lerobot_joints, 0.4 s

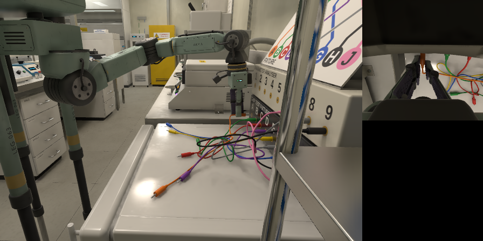R joints -68 105 84 94 -102 -89 -32, 748 179 73, 10 1 -99, 9 -100 0, 11. Torso joints 618. Base. Camera 638 -609 309, -12 94 -33, 99 13 0
{"j1.pos": -68.1, "j2.pos": 104.6, "j3.pos": 84.3, "j4.pos": 93.9, "j5.pos": -101.7, "j6.pos": -89.4, "j7.pos": -32.1, "grip.pos": 9, "t1.pos": 617.6, "forward.pos": 0.0, "left.pos": 0.0, "turn_left.pos": 0.0}

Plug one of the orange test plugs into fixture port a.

{"j1.pos": -67.5, "j2.pos": 104.5, "j3.pos": 84.4, "j4.pos": 93.2, "j5.pos": -101.6, "j6.pos": -89.5, "j7.pos": -31.8, "grip.pos": 0, "t1.pos": 617.6, "forward.pos": 0.0, "left.pos": 0.0, "turn_left.pos": 0.0}
